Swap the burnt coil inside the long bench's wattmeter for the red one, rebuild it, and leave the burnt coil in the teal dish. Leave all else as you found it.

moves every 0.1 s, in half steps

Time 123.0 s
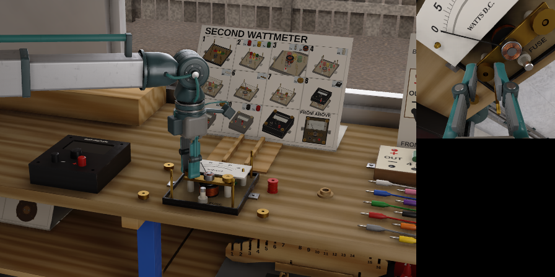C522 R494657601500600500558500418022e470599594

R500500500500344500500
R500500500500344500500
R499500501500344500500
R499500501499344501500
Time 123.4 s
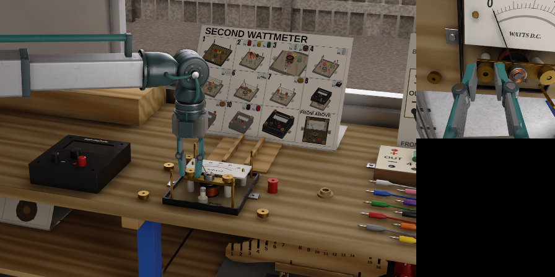C522 R495657601500600500600500493022e470599594

R499500501499344501500
R499500501499342501500
R499500501500342500500
R499500501500342500500
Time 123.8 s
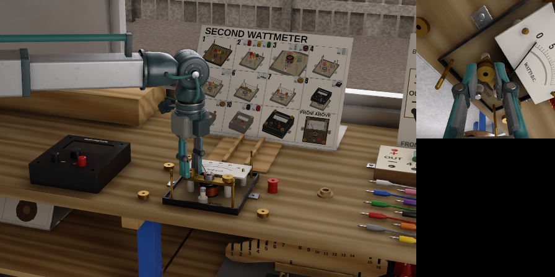C522 R495657601500600500567500574022e470599594

R499500501499344501500
R499500501499352501510
R499500501499390501508
R499500501500434500500
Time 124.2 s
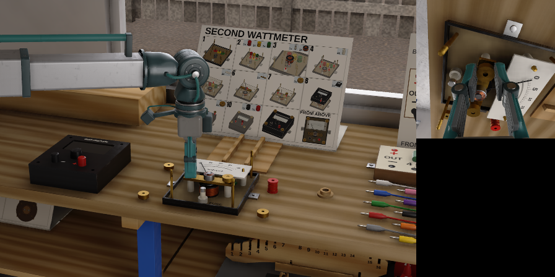C522 R495657601500600500497500600026e470599594

R499500501500472500500
hold
hold
hold
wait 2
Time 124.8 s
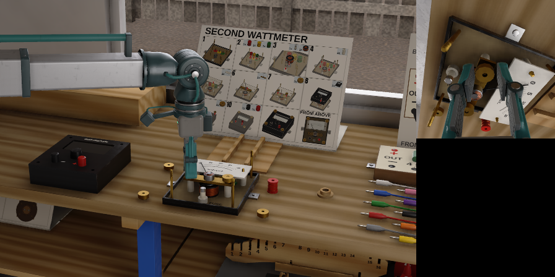C522 R494657601500600500489500599030e470599594

R501500499500550500500
R501500499500600500500
R500500500500640500500
R500500500500652500500
